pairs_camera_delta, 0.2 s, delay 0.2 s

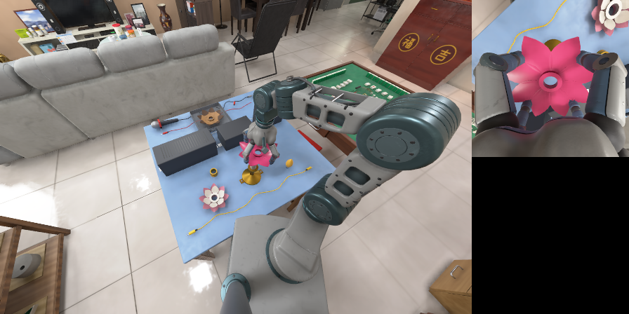R 95 -26 660, 0 55 83, -68 -61 41, 120, tips 0 -69 157, 69 0 158, 0 70 158, -69 0 158. Base. Head 8 56. Camera 746, 0 -56 -83

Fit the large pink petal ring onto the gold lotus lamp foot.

position x=-13 y=+18 z=+7 rotation rx=-0.5 ry=-4.4 rz=-6.5 grip=-14 thumb thumb_x=+0 thumb_y=+8 thumb_z=+1 index index_x=-15 index_y=+0 index_z=+1 middle middle_x=+0 middle_y=-14 middle_z=+0 ring ring_x=+15 ring_y=+0 ring_z=+1 | base forward=+0 left=+0 turn_left=+0.0 | head pan=-0.1 tilt=-0.1
